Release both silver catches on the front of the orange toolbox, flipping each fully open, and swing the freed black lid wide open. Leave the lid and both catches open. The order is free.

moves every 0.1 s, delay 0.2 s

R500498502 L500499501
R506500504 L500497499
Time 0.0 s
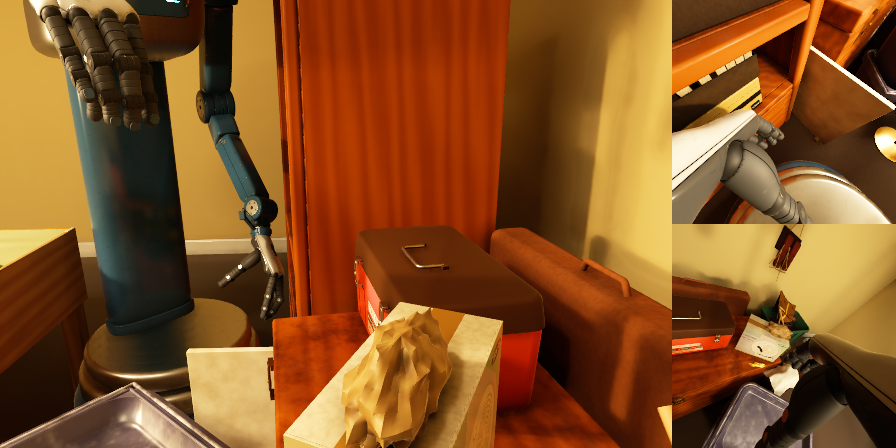C516 R426507422500600500570500429136t521485675i530648677m506649678r482650673l460647646e298471464 L429653589442577472420453537136t522515675i530351677m506351678r482350673l460353646e397517687

R516502506499500499500 L499494496499500500500e505500503
R530504510498499498500 L498489491498501500500e510499507
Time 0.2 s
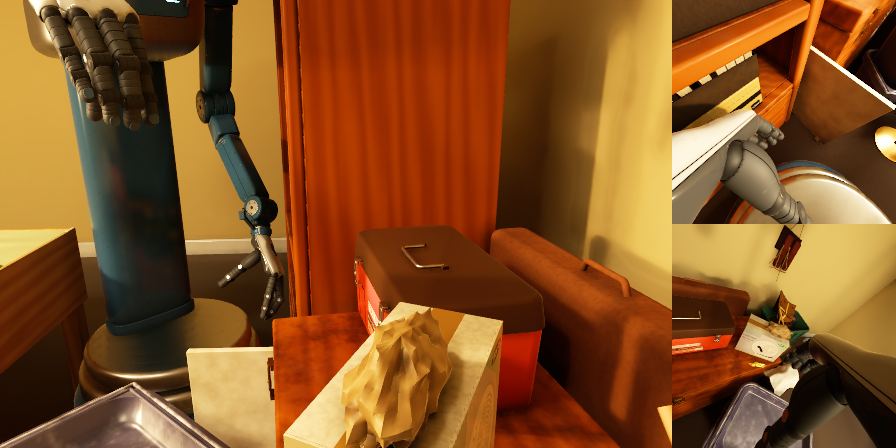C516 R427507422501600500570500429136t521484675i530648677m506649678r482650673l460647646e299472464 L429652589442577472420453537136t522515675i530351677m506351678r482350673l460353646e397517687

R542505514497498497500 L498484489497501501500e513498510
R551506517497498496500 L497481487497501501500e514498511
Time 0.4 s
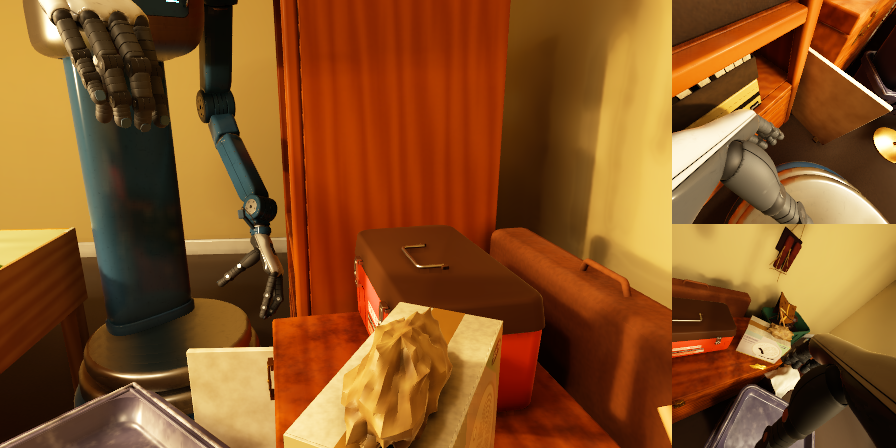C516 R432508423502600500570498429136t521484675i530648677m506649678r482650673l460647646e304474464 L429650587442577471420454538136t522515675i530351677m506351678r482350673l460353646e399517688

R554505517496498496500 L497480487497501501500e516498511
R555502515495498495500 L496479486497501501500e518498511
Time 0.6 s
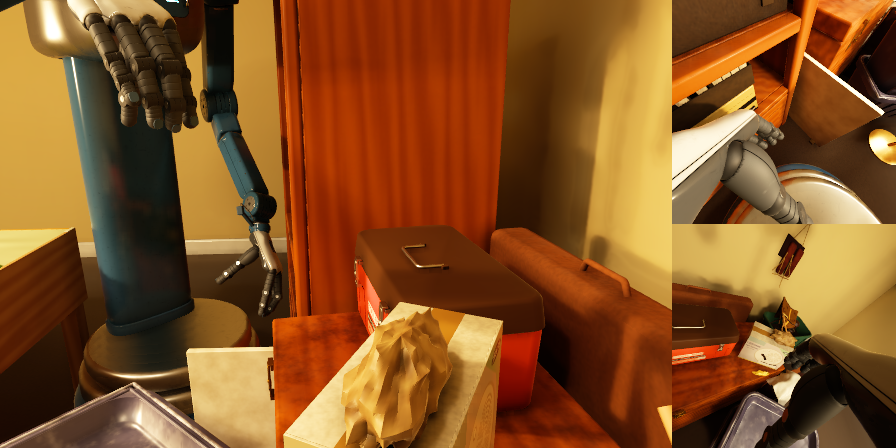C516 R446510427505600498572495430136t521484675i530648677m506649678r482650673l460647646e312478465 L428645583442576470420455540136t522515675i530351677m506351678r482350673l460353646e401516691

R556501514495497494500 L496478486496501502500
R556498513495497494500 L495478487496502502500
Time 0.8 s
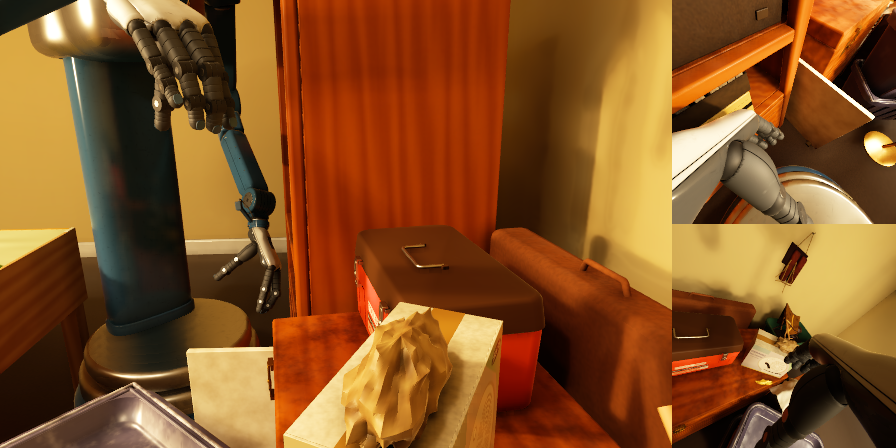C516 R454511429507600495572492431136t521484675i530648677m506649678r482650673l460647646e321481466 L428642581442575469421455541136t522515675i530351677m506351678r482350673l460353646e404516693

R556495511495497493500 L495478487496502501500
R555489508494496492500 L495477487496501501500
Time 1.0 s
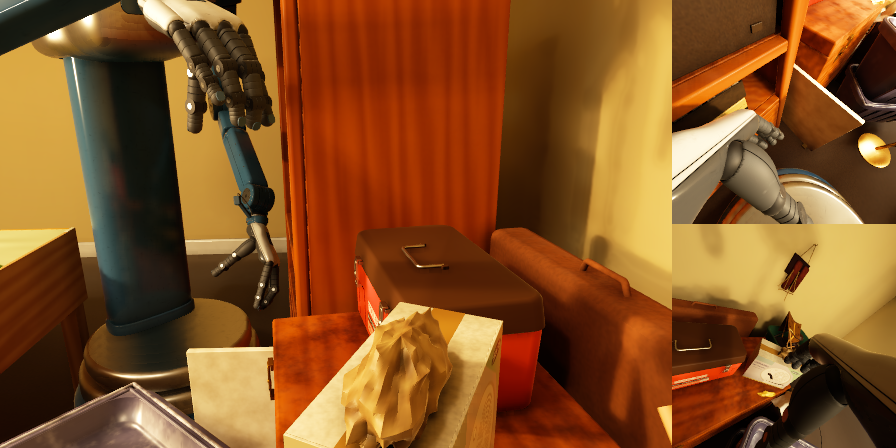C516 R466511432511599493574487433136t521484675i530648677m506649678r482650673l460647646e330483468 L427638578440574468422455543136t522515675i530351677m506351678r482350673l460353646e405515695

R554485504493495491500 L495477488496501502500
R551477498492494491500 L495477489497501502500
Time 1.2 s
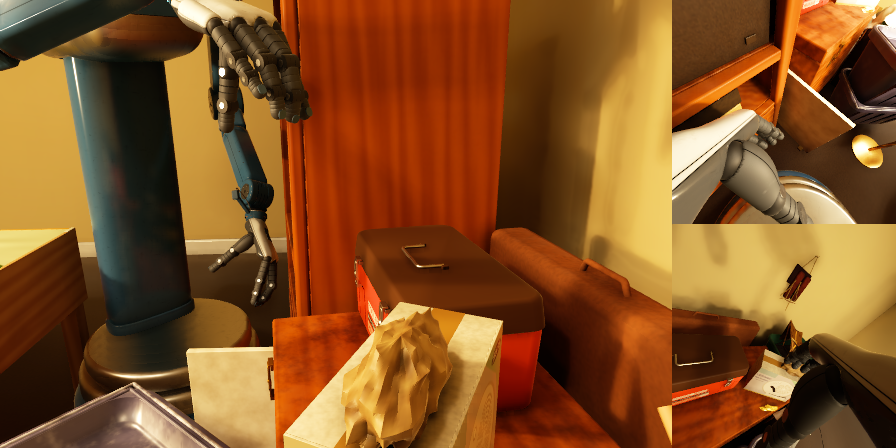C516 R481509433517598489575480437136t521484675i530649677m506649678r482650673l460647646e339484470 L425632575440573466422456545136t522515675i530351677m506351678r482350673l460353646e404515695

R546471493492493490500e528491498 L496477489497501501500
R541465488492492490500e522486494 L495476489496502501500
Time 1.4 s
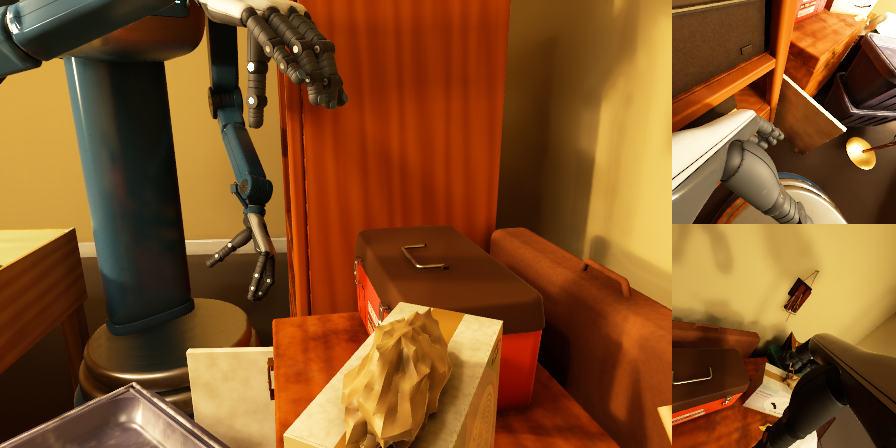C516 R489506433521597486576475440136t521484675i530648677m506649678r482650673l460647646e347483470 L425628573439572466423456546136t521515675i530351677m506351678r482350673l460353646e404514696

R536463484491491489500e518485492 L495476489496502501500
R535463482490490489500 L495476490497501501500
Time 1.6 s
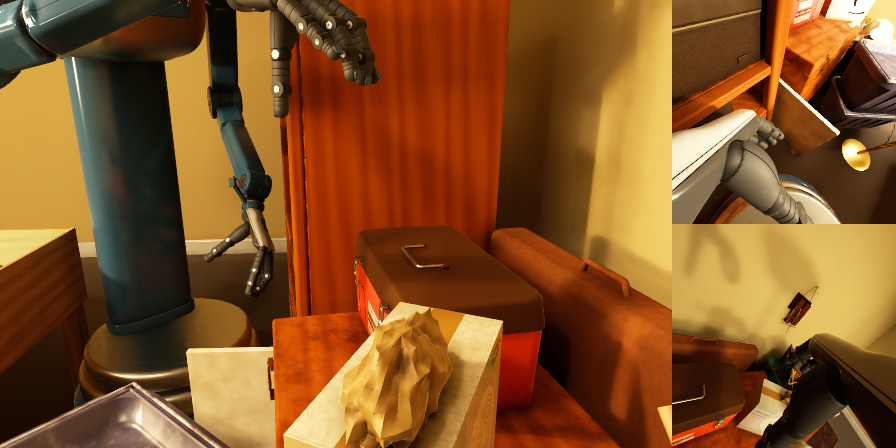C516 R501497430529594482578465448136t521484675i530649677m506649678r482650673l460647646e352480469 L424622570438570464424457548136t522515675i530351677m506351678r482350673l460353646e403514697

R536467482489488490500 L495475491497501501500
R537479487490489491500 L495477492497501502500
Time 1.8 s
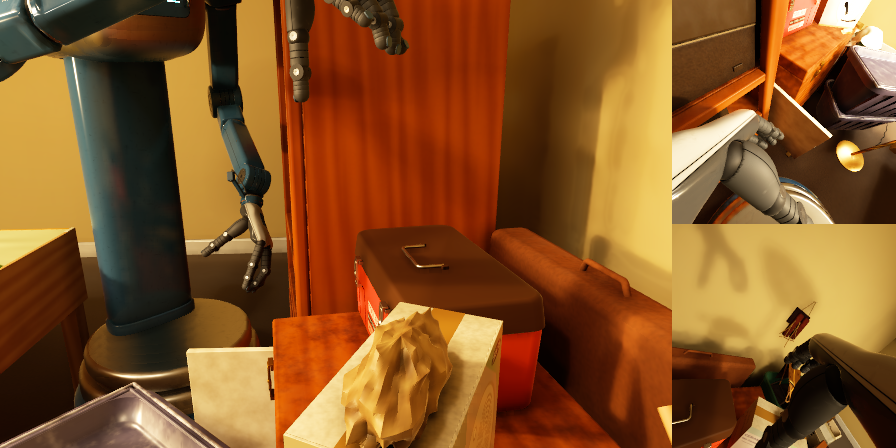C516 R509490426537590478579457457136t521484675i530649677m506649678r482650673l460647646e356477467 L423617567438569463424458549136t522515675i530351677m506351678r482350673l460353646e403514698

R536494493491490492500 L495480493497501502500
R530506500493492493500 L496484495497501501500
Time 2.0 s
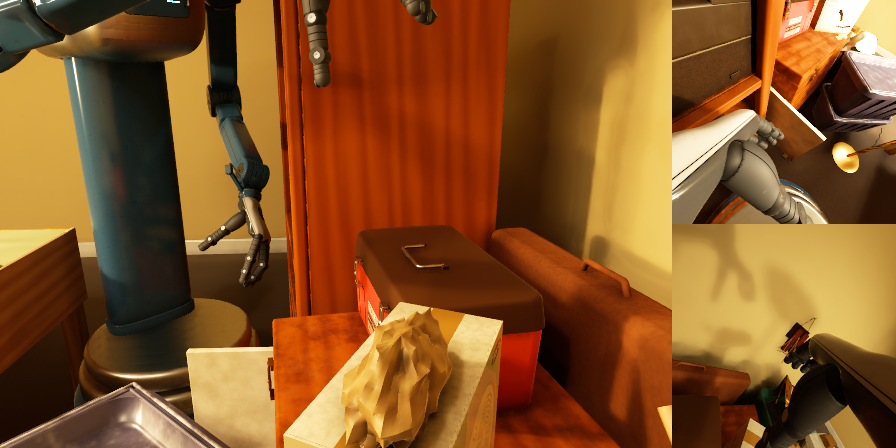C516 R518487423543587476580451467136t521484675i530649677m506649678r482650673l460647646e360473466 L422612566437568462425458551136t522515675i530351677m506351678r482350673l460353646e402513699

R521509503495495495500 L497488497
R511508503497497497500 L498492498
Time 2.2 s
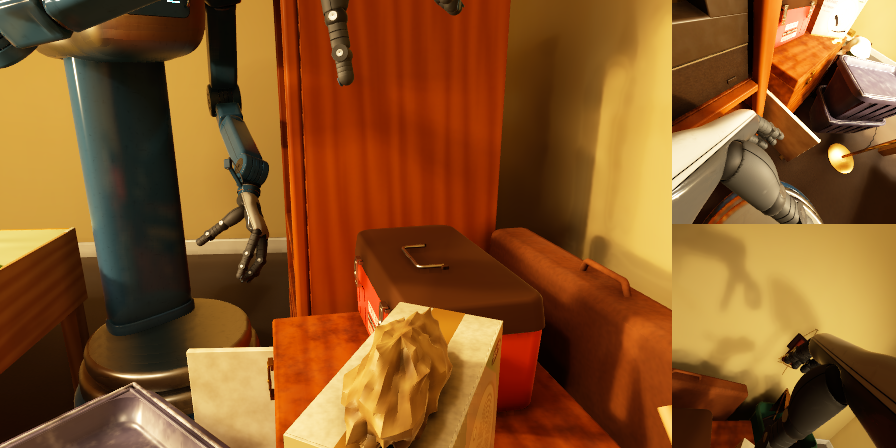C516 R523488423547585475580447472136t521484675i530649677m506649678r482650673l460647646e364471466 L421610565437568462425459552136t522515675i530351677m506351678r482350673l460353646e402513700

R503503502498499498500 L499496499499501501500
R499500501
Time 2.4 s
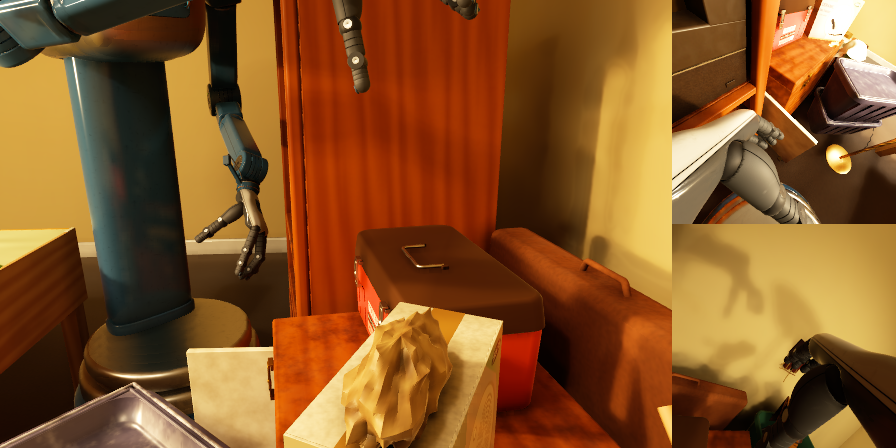C516 R526490423549583474580445475136t521484675i530649677m506649678r482650673l460647646e365472467 L421608564437567462425459552136t522515675i530351677m506351678r482350673l460353646e401512700

hold
R500499501500500499500
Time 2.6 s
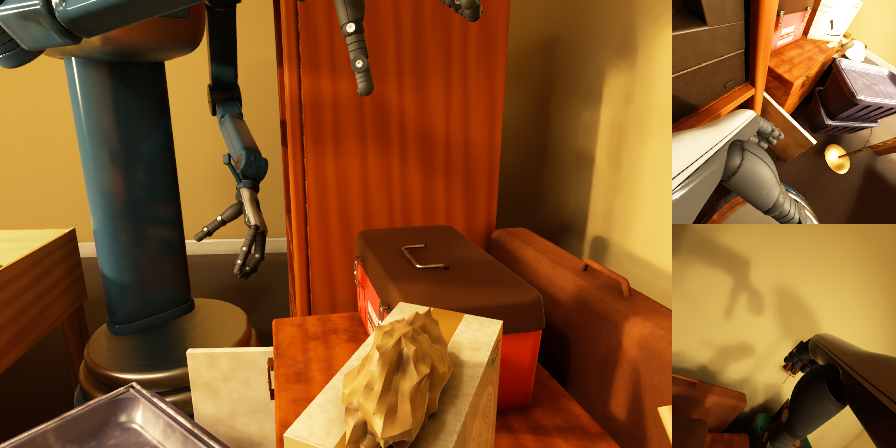C516 R526490423549583473580445476136t521484675i530649677m506649678r482650673l460647646e365472468 L421608564436567462426459553136t522515675i530351677m506351678r482350673l460353646e403513701

hold
R499499501
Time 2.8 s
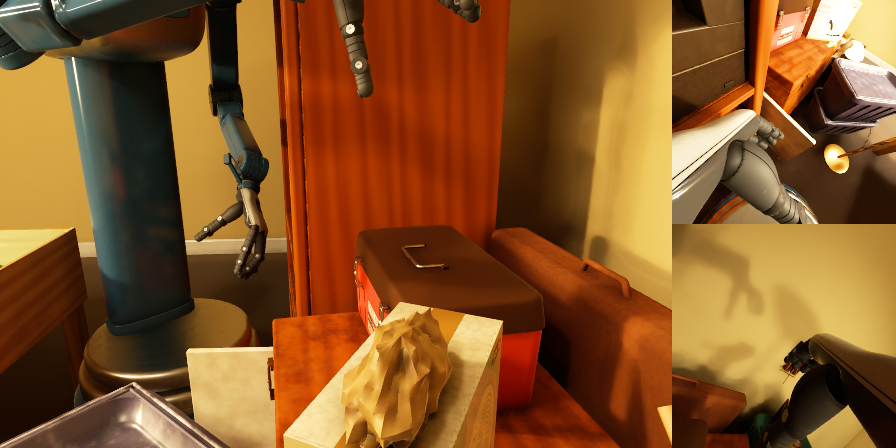C516 R526490423550582473579444476136t521484675i530649677m506649678r482650673l460647646e365473468 L421608564436566462426459553136t522515675i530351677m506351678r482350673l460353646e403513701

R499501501 L499502501
R499505501e502504499 L499506501e501507499
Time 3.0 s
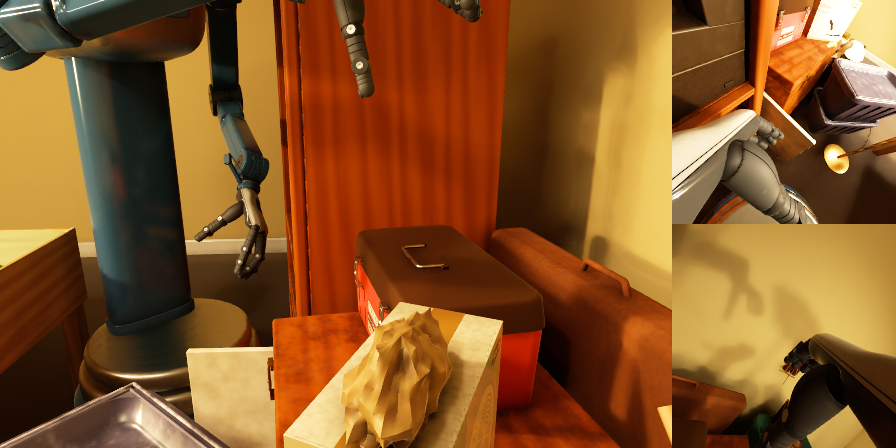C516 R526490423550582473579444476136t521484675i530649677m506649678r482650673l460647646e365473468 L421608564436566462426459553136t522515675i530351677m506351678r482350673l460353646e403513701

R499510501e502509499 L500510500e501513499
R499515500e502515499 L500515500e500518499
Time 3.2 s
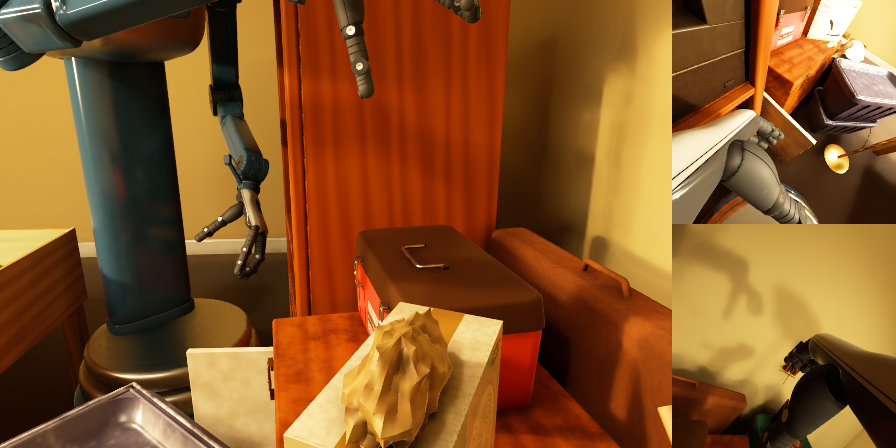C516 R526491424550582473579444476136t521484675i530649677m506649678r482650673l460647646e365473468 L421609564436566462426459553136t522515675i530351677m506351678r482350673l460353646e403513700

R499518501e502518500 L500518500e501520499
R499522501e502521501 L499523501e502522498
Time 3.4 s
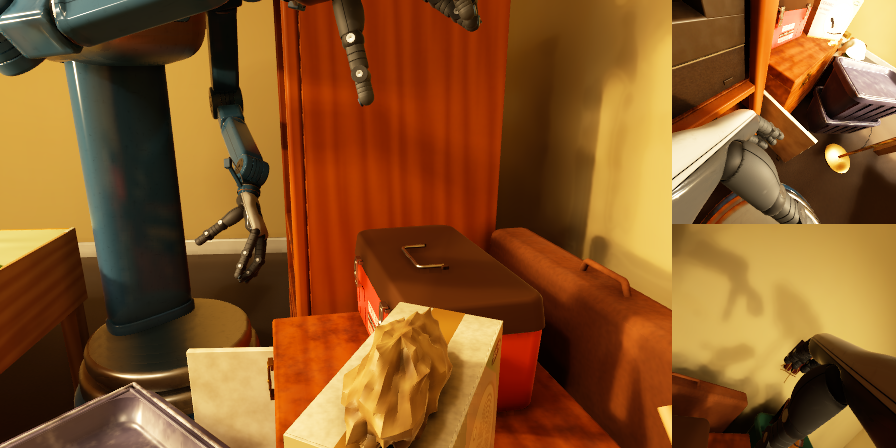C516 R526495423550582473579444476136t521484675i530649677m506649678r482650673l460647646e365477468 L421612564436567462426459553136t522515675i530351677m506351678r482350673l460353646e403517700

R499525501e502522502 L499526501e503523497
R499524501e503522502 L499525501e502523497
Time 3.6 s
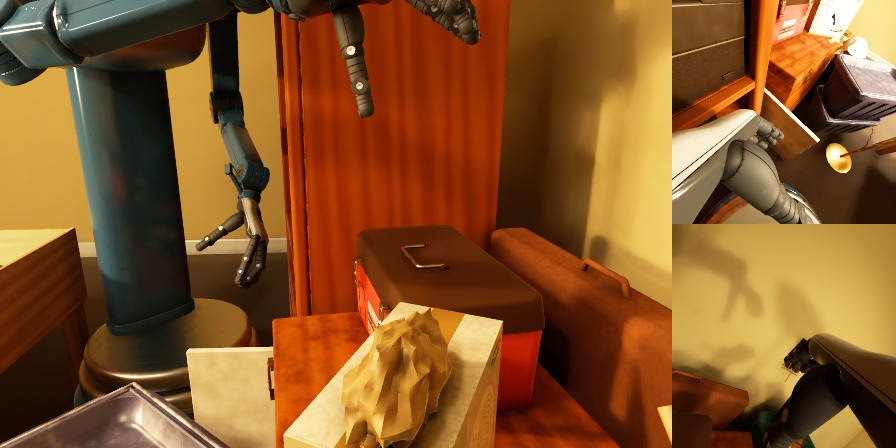C516 R526501423550582473579444476136t521484675i530649677m506649678r482650673l460647646e365481468 L421618564436566462426459553136t522515675i530351677m506351678r482350673l460353646e403521700

R499521501e503521501 L500522500e501522498
R500519501e503519500 L500520500e500522499
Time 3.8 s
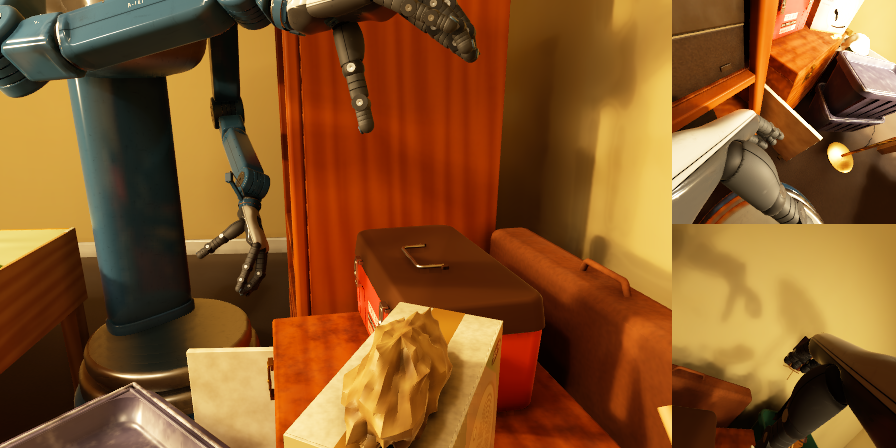C516 R526506423550582473579444476136t521484675i530649677m506649678r482650673l460647646e365486468 L421624564436566462426459553136t522515675i530351677m506351678r482350673l460353646e404526700

R500519501e503520500 L500520501e500522499
R499519501e503520500 L499519501e500522500
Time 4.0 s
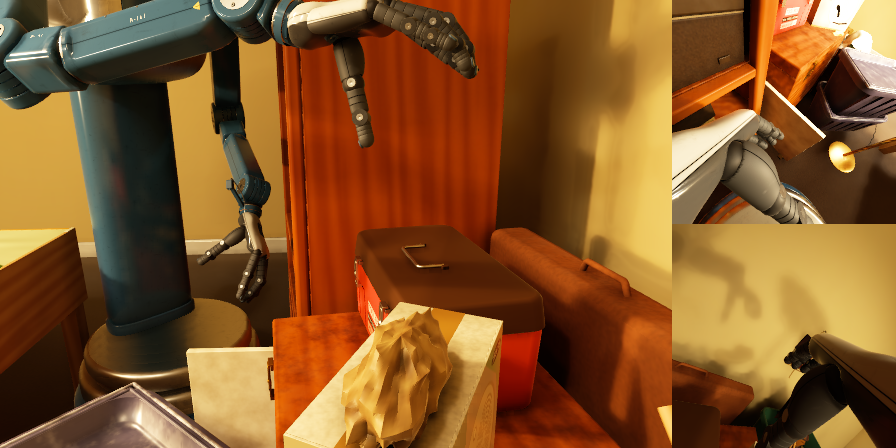C516 R526510423550582473579444476136t521484675i530649677m506649678r482650673l460647646e365491468 L421627564436566462426459553136t522515675i530351677m506351678r482350673l460353646e404530700

R499519501e502520500 L499520500e500522499
R499519501e502520500 L500520500e500522499
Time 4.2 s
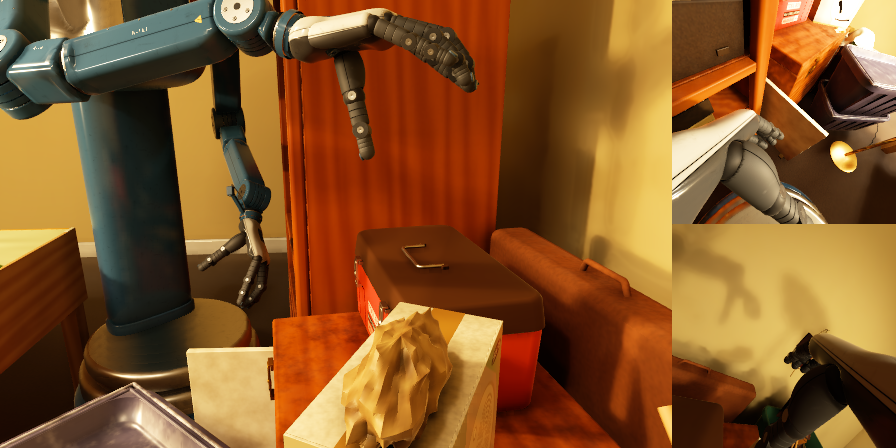C516 R526514423550582473579444476136t521484675i530649677m506649678r482650673l460647646e365495468 L421631564436566462426459553136t522515675i530351677m506351678r482350673l460353646e404535700

R499520501e502520500 L500521500e501522499
R499520501e502520500 L500520501e501522499
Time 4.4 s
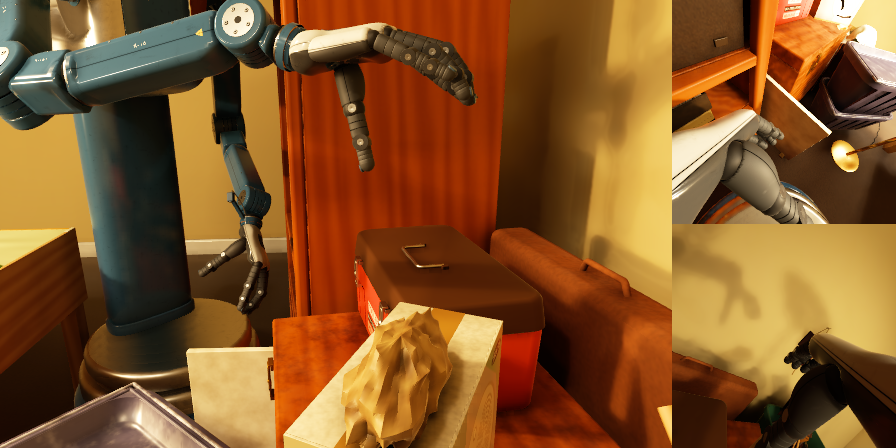C516 R526518423550582473579444476136t521484675i530649677m506649678r482650673l460647646e365500468 L421636564436566462426459553136t522515675i530351677m506351678r482350673l460353646e404539700

R499521501e503521500 L499521501e501522499
R499520501e503521500 L500521501e501522499
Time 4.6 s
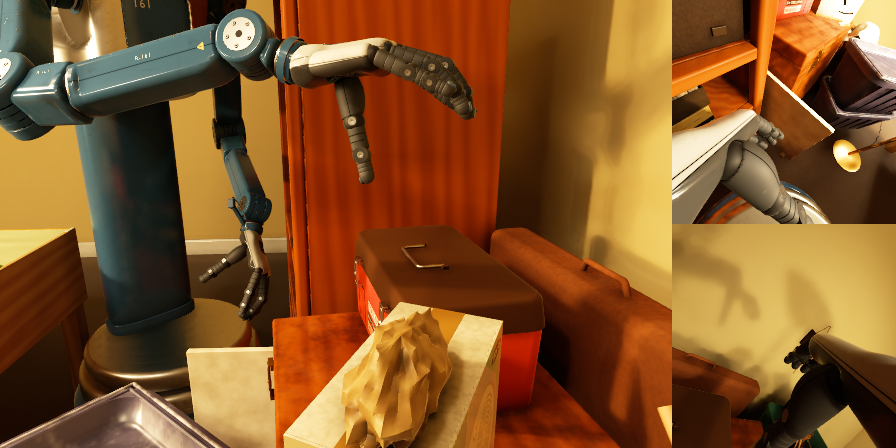C516 R526523423550582473579444476136t521484675i530649677m506649678r482650673l460647646e365504468 L421640564436566462426459553136t522515675i530351677m506351678r482350673l460353646e404544700

R500519501e503520500 L500520500e501522499
R500519501e503520500 L500520500e501522499
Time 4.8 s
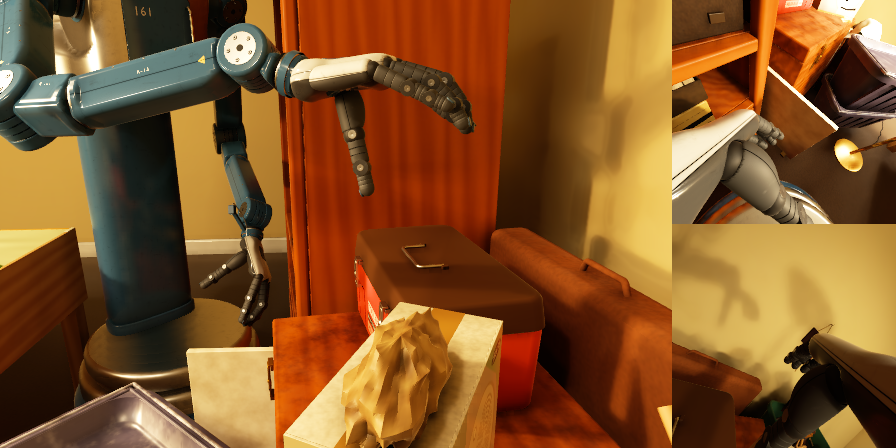C516 R526528423550582473579444476136t521484675i530649677m506649678r482650673l460647646e365509468 L421645564436566462426459553136t522515675i530351677m506351678r482350673l460353646e404548700

R499519501e502520500 L499520500e500522499
R499520501e502521500 L499521501e500522499
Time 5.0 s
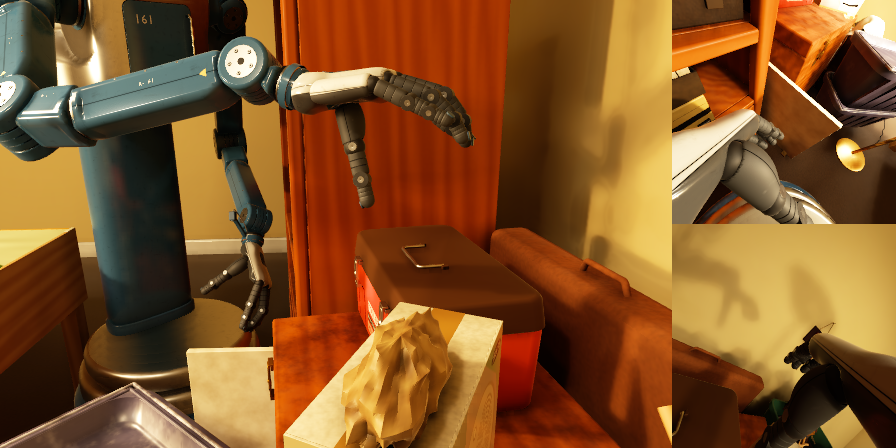C516 R526532423550582473579444476136t521484675i530649677m506649678r482650673l460647646e365513468 L421649564436566462426459553136t522515675i530351677m506351678r482350673l460353646e404553700

R499520501e502521500 L500521500e501522499
R499521501e502521500 L500521500e501522499
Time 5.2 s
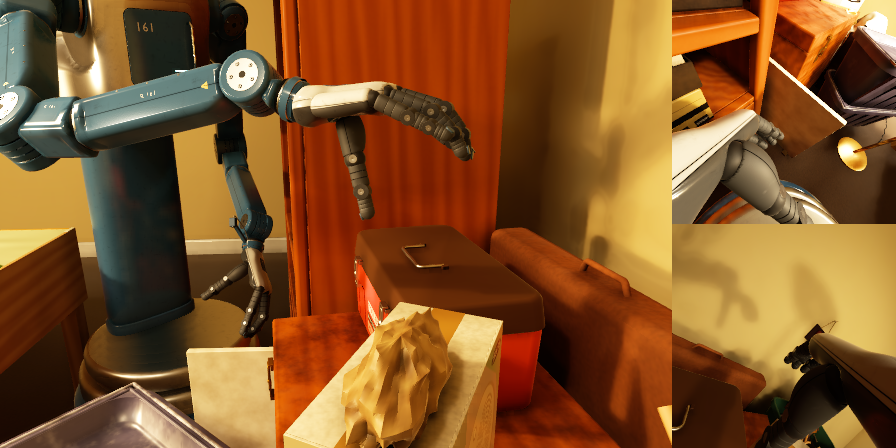C516 R526536423550582473579444476136t521484675i530649677m506649678r482650673l460647646e365517468 L421654564436566462426459553136t522515675i530351677m506351678r482350673l460353646e404557700

R499520501e502520500 L500520500e501522499
R500520501e503520500 L500521501e500522499
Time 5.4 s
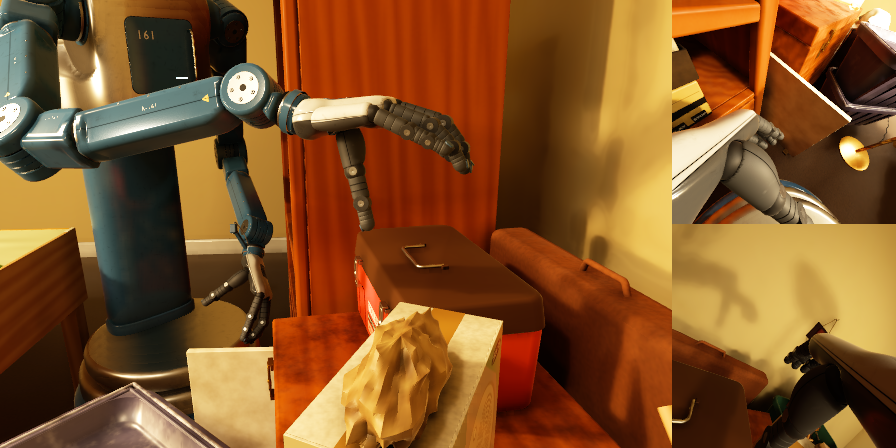C516 R526541424550582473579444476136t521484675i530649677m506649678r482650673l460647646e365522468 L421658564436566462426459553136t522515675i530351677m506351678r482350673l460353646e404562700

R500520501e503521500 L500521501e500522499
R499519501e503521500 L499520500e500522499
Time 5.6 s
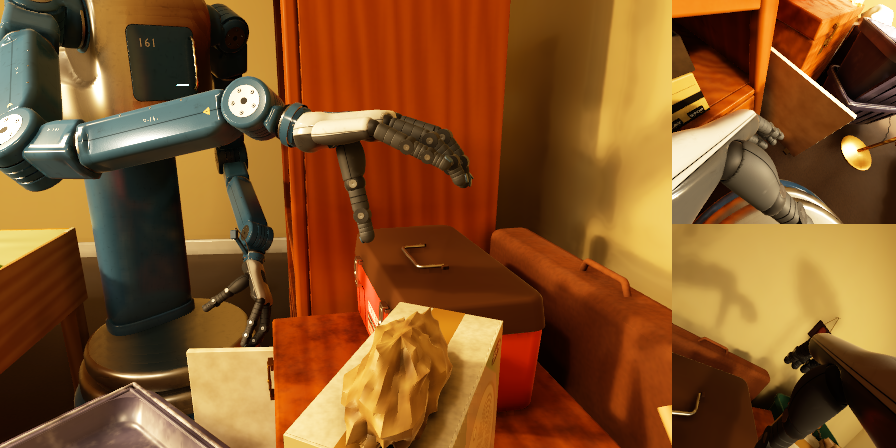C516 R526546424550582473579444476136t521484675i530649677m506649678r482650673l460647646e365526468 L421663564436566462426459553136t522515675i530351677m506351678r482350673l460353646e404566700

R499520500e502521500 L499520500e501522499
R499519500e502520500 L500520500e501522499
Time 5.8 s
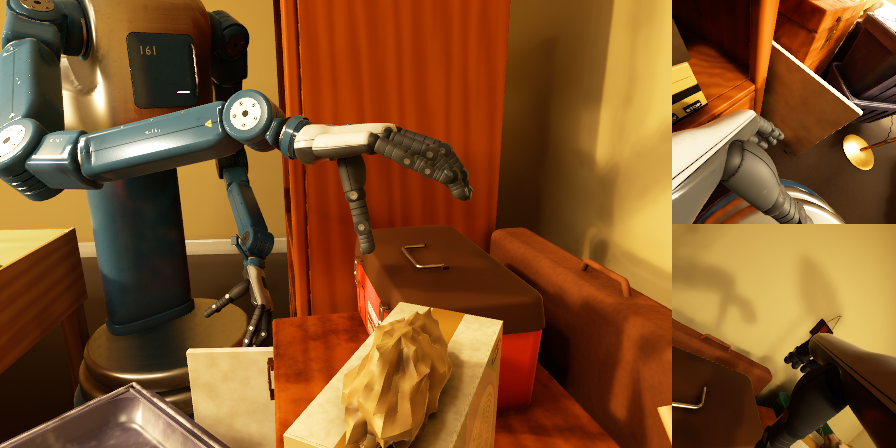C516 R526550424550582473579444476136t521484675i530649677m506649678r482650673l460647646e365531468 L421667564436566462426459553136t522515675i530351677m506351678r482350673l460353646e404571700

R499519501e502520500 L500519501e500522500
R500515501e502519499 L500516500e499521501
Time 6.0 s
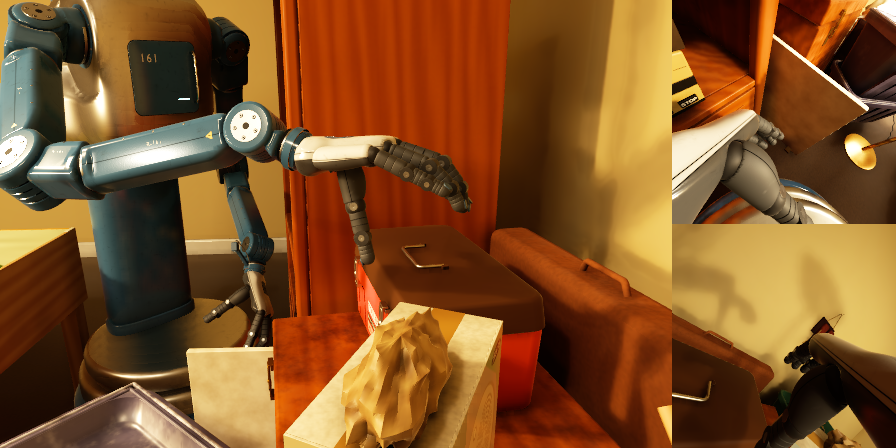C516 R526555423550582473579444476136t521484675i530649677m506649678r482650673l460647646e365535468 L421672564436566462426459553136t522515675i530351677m506351678r482350673l460353646e404575700

R500511501e503515499 L500512500e499518501
R499506501e502509499 L500507500e500511500
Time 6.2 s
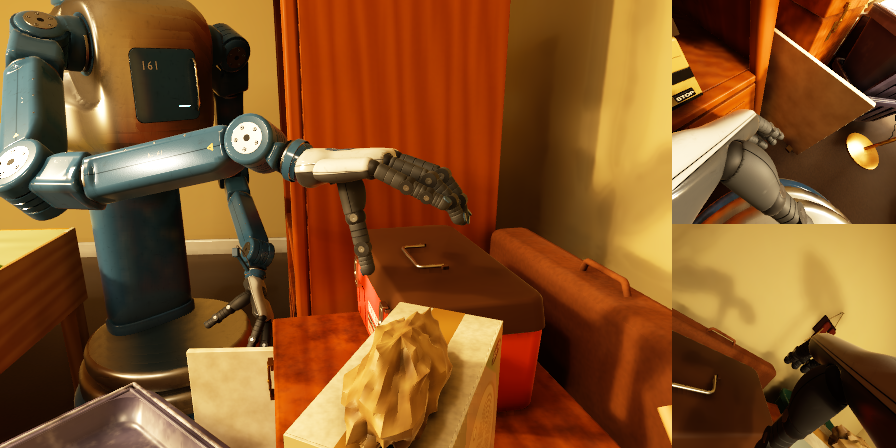C516 R526558423550582473579444476136t521484675i530649677m506649678r482650673l460647646e365540468 L421676564436566462426459553136t522515675i530351677m506351678r482350673l460353646e403580700

Le501504499
R499500501
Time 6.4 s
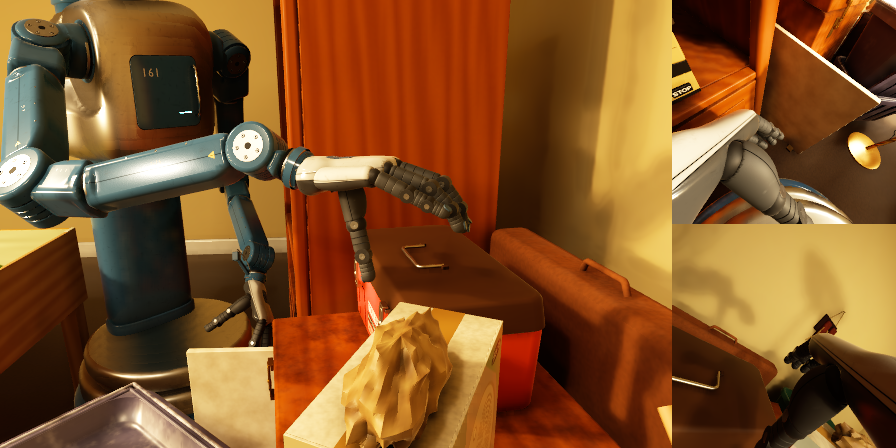C516 R526560423550582473579444476136t521484675i530649677m506649678r482650673l460647646e365542467 L421677564436566462426459553136t522515675i530351677m506351678r482350673l460353646e403582700

hold
hold
